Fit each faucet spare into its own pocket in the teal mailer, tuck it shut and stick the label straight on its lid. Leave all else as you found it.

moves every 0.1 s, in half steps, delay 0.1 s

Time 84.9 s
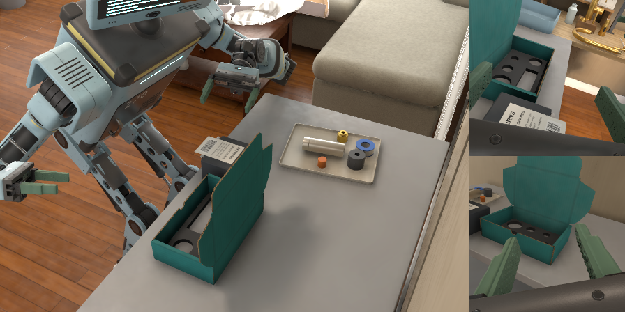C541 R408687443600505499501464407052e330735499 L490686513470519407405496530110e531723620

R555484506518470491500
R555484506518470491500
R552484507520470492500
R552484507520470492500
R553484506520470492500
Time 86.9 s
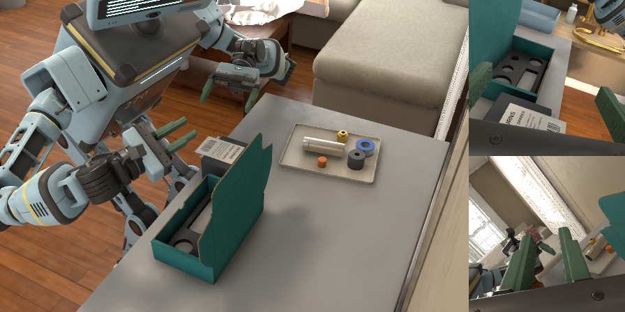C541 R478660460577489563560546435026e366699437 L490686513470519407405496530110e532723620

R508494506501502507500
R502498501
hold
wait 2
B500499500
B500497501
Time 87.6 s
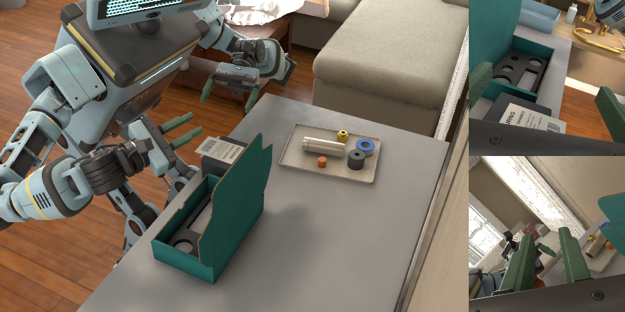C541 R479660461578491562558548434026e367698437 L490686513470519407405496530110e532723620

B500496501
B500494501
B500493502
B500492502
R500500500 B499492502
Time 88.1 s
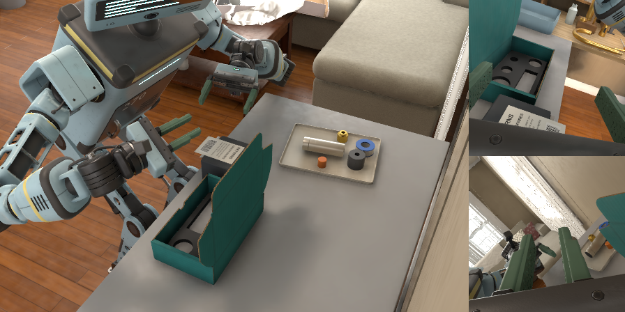C541 R478660459578491562558548435026e366698434 L489686511470519407405496530110e530723618

B499491502
B500490503
B500489503
B500489503
B500490502
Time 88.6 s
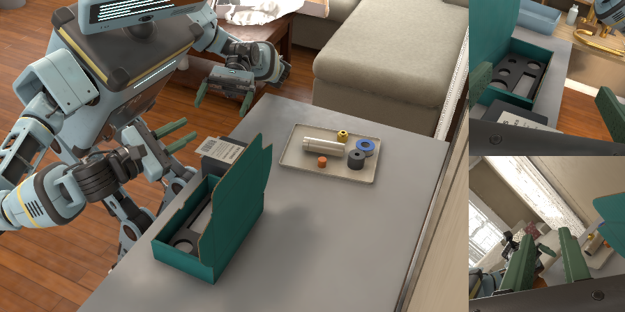C541 R476660456577491563559548435026e364698430 L487686508471519406404496529110e527723615

B500490502
B499491502
B499492503
B500492502
B500493502
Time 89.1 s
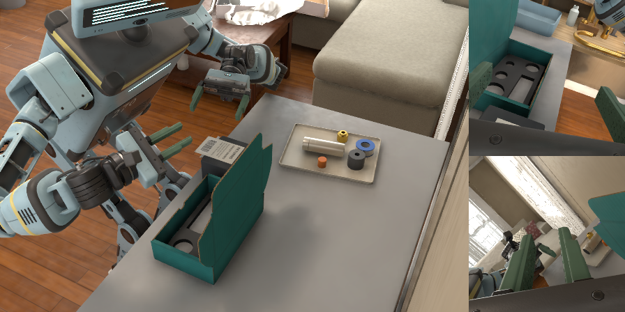C541 R474660452576491564560548436026e363698425 L484686504472519406404496528110e523723612

B500494501
B500496501
B500498501
hold
hold
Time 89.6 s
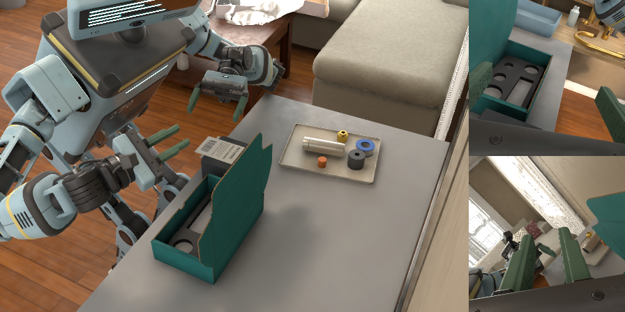C541 R473660450576491564560548436026e362698423 L483686503472519406404496528110e521723611

hold
hold
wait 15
L523498498505502503464
L549494495513504504500
L574490494519506507500
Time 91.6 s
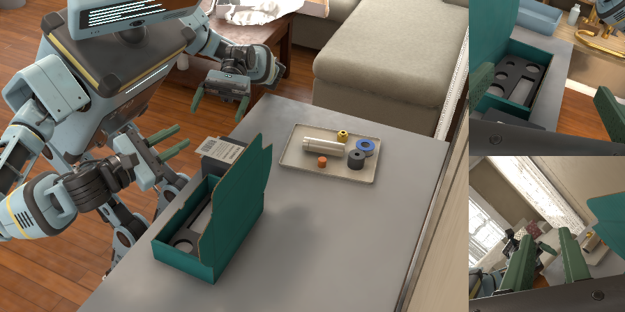C541 R473660450576491564560548436026e362698423 L488686502471523407404493529092e523720611

L588488492525508508500
L599486492527508509500
L602484492526506510500
L601484493526506510500
L601484493529504509500
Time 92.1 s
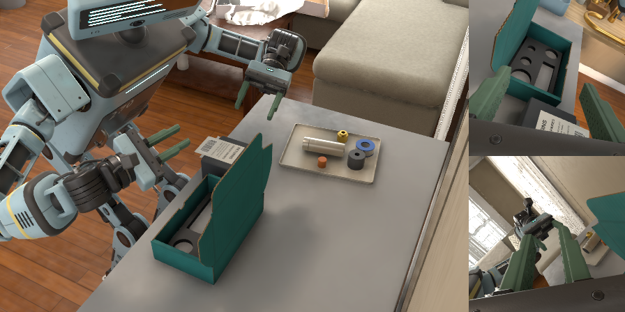C541 R473660450576491564560548436026e362698423 L514682500462541417408478532074e530706607

L601484498530496508500
L601484502530488506500
L595484506530480506500
L585486508529476505500
L575488510526472501500
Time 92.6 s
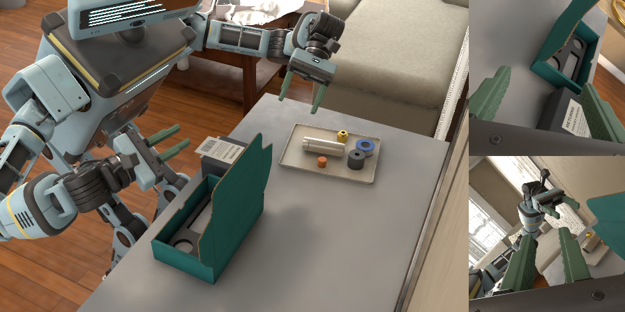C541 R473660450576491564560548436026e362698423 L538678500465558427407466516074e533692600

L566488510524472501500
L561490512522470500500
L557490514523470498500
L554490517521470497500
L550490515519468498500
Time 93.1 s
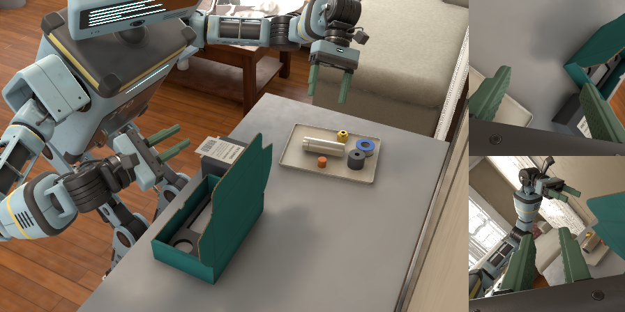C541 R473660450576491564560548436026e362698423 L556674504486575435408466481074e534677596

L549494519519468498500
L549494522520468496500
L549496524520468496500
L548500525517468497500
L550504531517468497500
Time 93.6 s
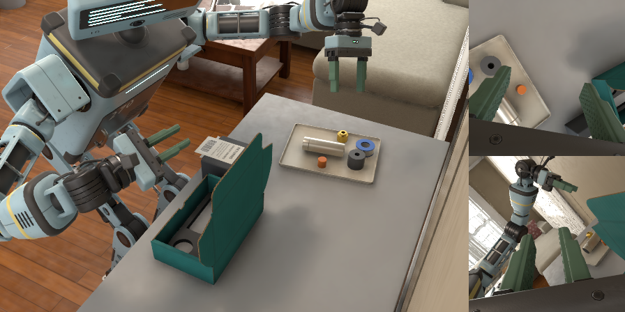C541 R473660450576491564560548436026e362698423 L568673509503585447417473452074e533669594

L551506533517466497500
L549510537515466496500
L547514541512466497500
L549520546511466496500
L549524550510466494500
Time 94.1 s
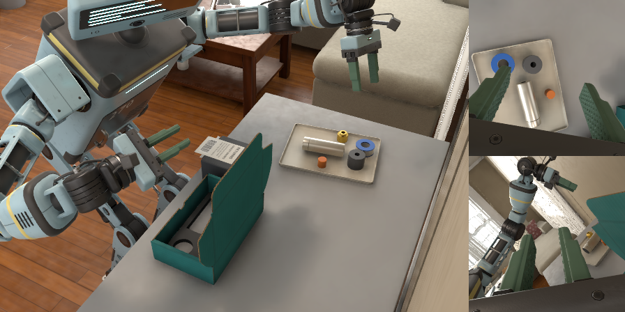C541 R473660450576491564560548436026e362698423 L583677520521591464438484423074e533665595

L548530557508466493500
L546536560507464495500
L546540562505464494500
L545540564505464494500
L546540566505464494500
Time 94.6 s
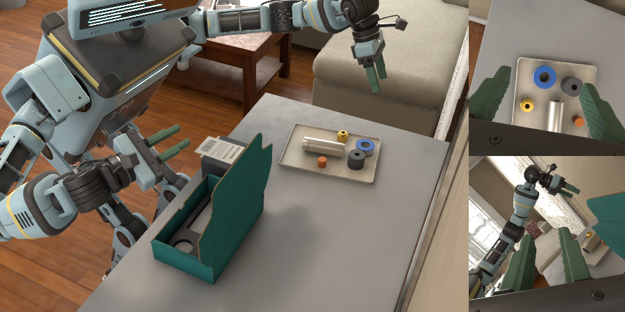C541 R473660450576491564560548436026e362698423 L596686536536591479466492406074e534669604

L546540565506466492500
L545540564506466492500
L543538563505464494500
L543540563505466494500
L538536559505470494500
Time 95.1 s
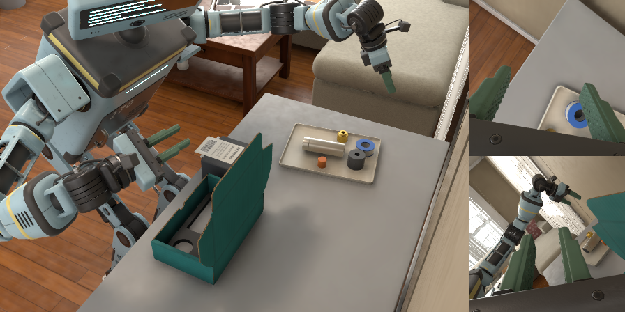C541 R473660450576491564560548436026e362698423 L608697554546589497498498400074e535674610

L529528545504476495500
L520518532502482496500
L510508516
hold
L500500500
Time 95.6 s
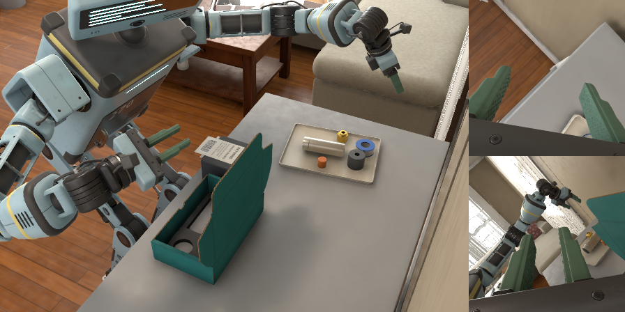C541 R473660450576491564560548436026e362698423 L613702561548588505511500401074e535675611

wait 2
B500498501
B501494502
B501488503
B501484504
B502479505
B502476506
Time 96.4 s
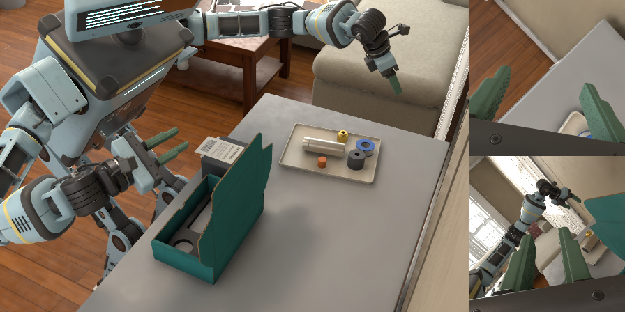C541 R472660447576491565560548436026e361698419 L611702559548588505512500401074e532675609

B502473507
B503470508
B503466509
B503464509
B503463509
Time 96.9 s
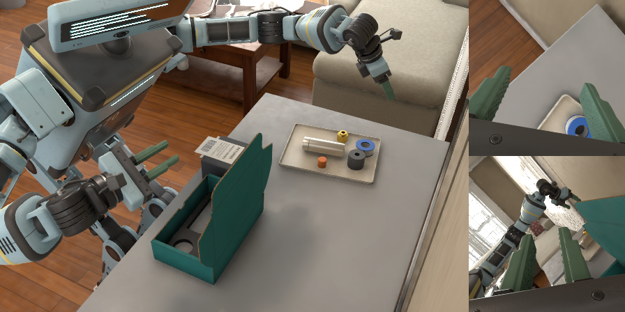C541 R468660436574491567562548438026e358698404 L604702551548588507515500401074e524675599

B504463509
B504463510
B503463510
B503464510
B503466509
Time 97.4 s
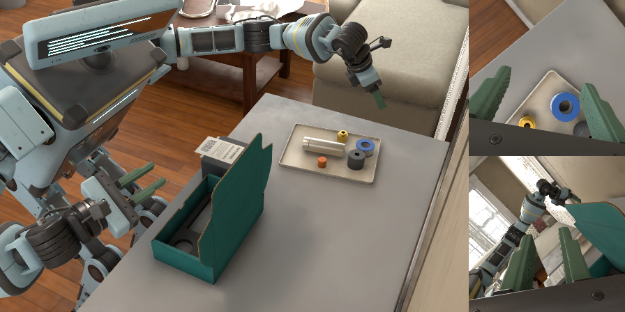C541 R463660418571491570565548441026e354698381 L594702540547588509519500402074e511675583

B503468508
B503470508
B502473507
B502477506
B502481505
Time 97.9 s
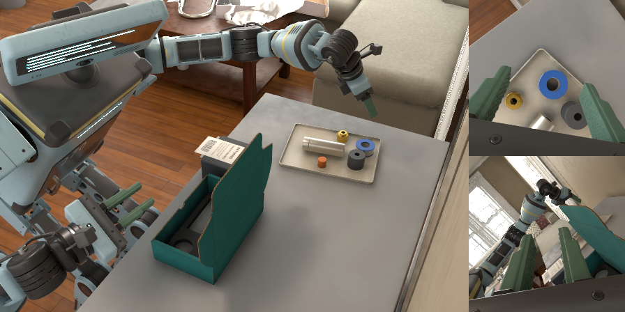C541 R460660406569491572566548443026e352698366 L587701531547588510522500402074e503675572

B501485504
B501489503
B500494501
hold
hold
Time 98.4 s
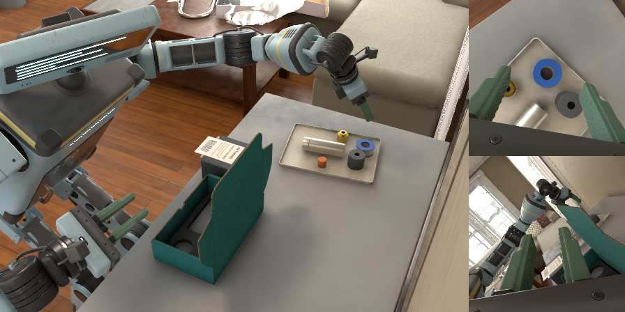C541 R458660401568491573567548443026e351698361 L584701527547588511523500403074e501675568

hold
hold
hold
L507518499
L517540497500498500500
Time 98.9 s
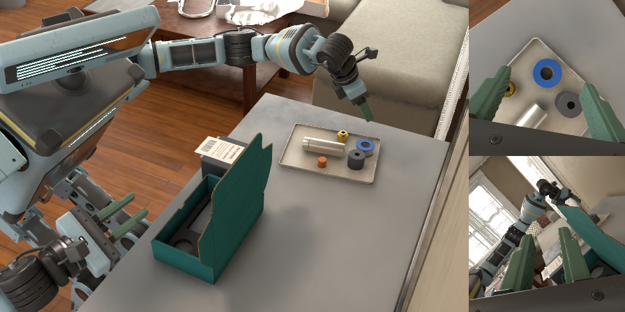C541 R458660401568491573567548443026e351698361 L584702527547588511523500403074e501676568

L525562494
L528572493500498500500
L522574495
L514568498
L505562498501500498500
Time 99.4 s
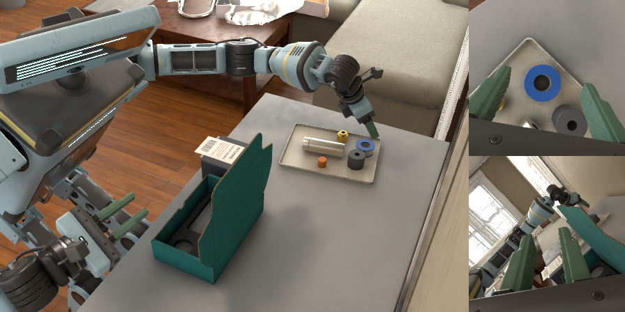C541 R458660401568491573567548443026e351698361 L590719526547588511524500403074e502683563

L503554499
L500548500
L500536500
L500520500
L500506500
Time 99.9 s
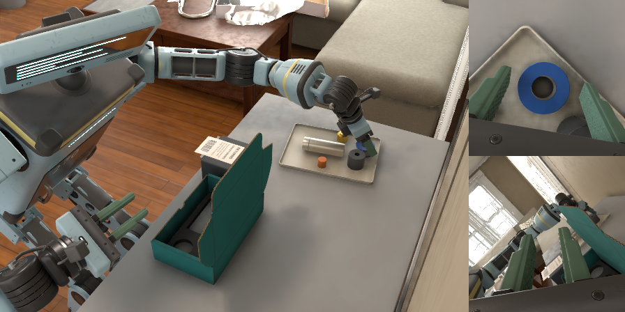C541 R458660401568491573567548443026e351698361 L591732526547587512524500403074e501688563

hold
L500500500500500500475
hold
hold
hold
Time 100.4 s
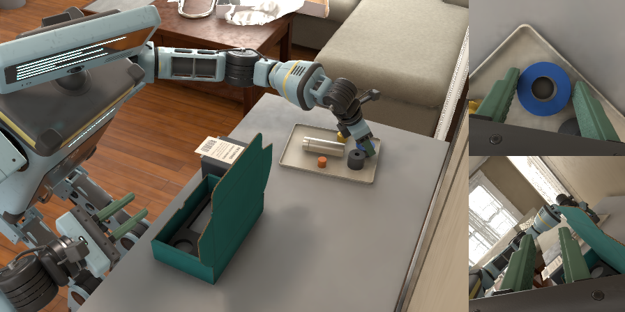C541 R458660401568491573567548443026e351698361 L591732526547587512524500403051e501688563

hold
hold
L500476500
L498448499
L488422497
L473414491
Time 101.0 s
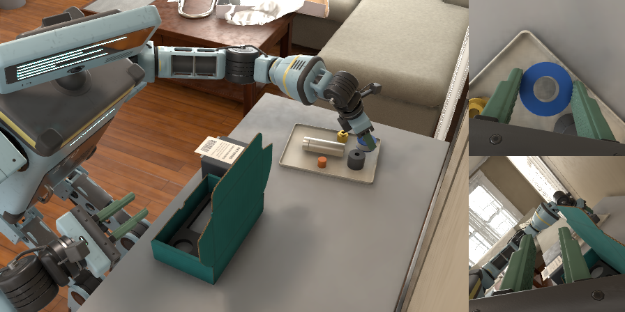C541 R458660401568491573567548443026e351698361 L590723526547587512524500403051e501684564

L444428482
L417454473
L404478469
L400492467501502503500
L397498466
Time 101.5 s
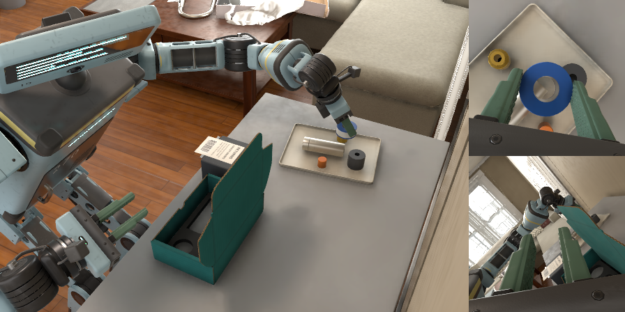C541 R458660401568491573567548443026e351698361 L569711519548587511523500403051e500682574

L397496466
L397496466500502500500
L397498466e497498510
L396498463e500478504
L397496461e503460493
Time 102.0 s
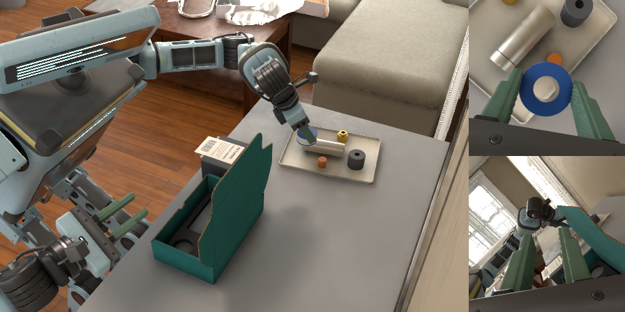C541 R458660401568491573567548443026e351698361 L541709510548587511522500402051e499681577

L399498456499502502500e505452480
L403500449e506442470
L410502439e507438448
L416502430501502503500e506436432
L421504424e500432418
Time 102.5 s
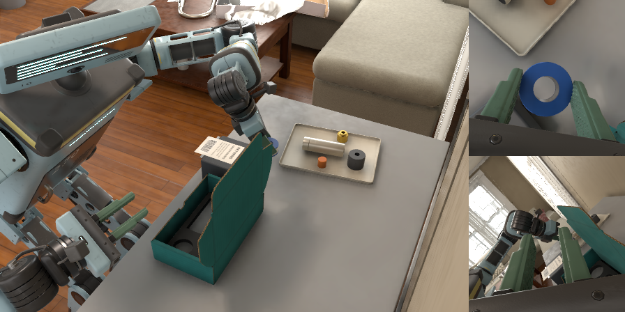C541 R458660401568491573567548443026e351698361 L516709496548587510520500402051e500666566

L426504418499502502500e494434411
L433508414500502500500e492458398
L439508410500502500500e491480400
L442508412e481472402
L446508418499502502500e476476408
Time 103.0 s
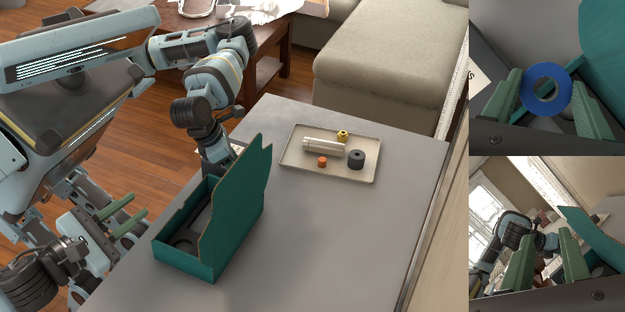C541 R458660401568491573567548443026e351698361 L498711473548587510519500402051e497655540

L457502437e481490433
L472504457500502500500e488500456
L486502478
hold
hold
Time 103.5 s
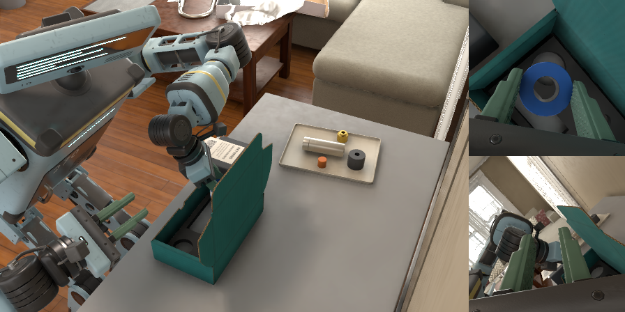C541 R458660401568491573567548443026e351698361 L491712462548587509518501402051e494653528

hold
hold
hold
L521510499
L539522497
L541542498
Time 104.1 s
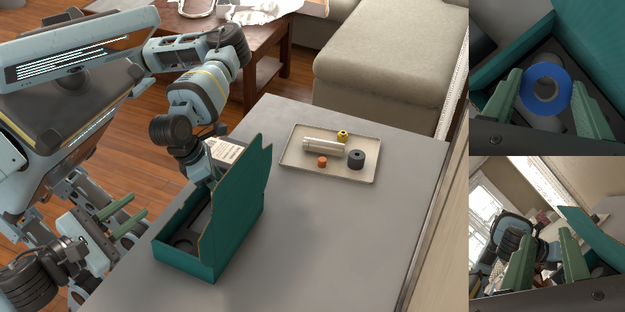C541 R458660401568491573567548443026e351698361 L492712462548587509518500402051e494654529

L530556497
L517556497
L505544498
L500524500
hold
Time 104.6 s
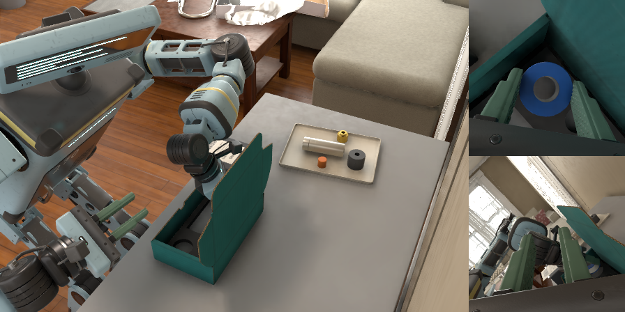C541 R458660401568491573567548443026e351698361 L499725462548587509518501402051e496661529

hold
hold
L499502502
L500508504
L501516503
L500520500
